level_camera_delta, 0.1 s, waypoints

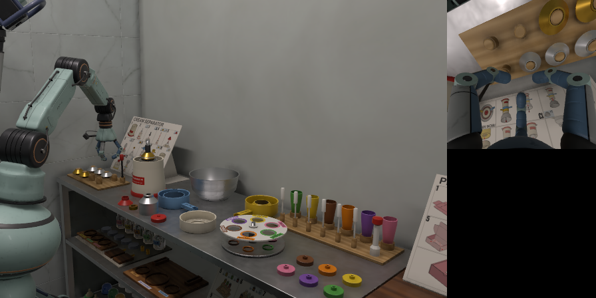R -535 464 1957, 1 100 0, 11 0 99, 40, tips 0 -28 133, 24 14 133, -24 14 133. Base. Camera 567, 0 20 98, 100 -1 0

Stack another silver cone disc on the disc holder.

R486531512501499500499t500500500i500500500m500500500 B500500500
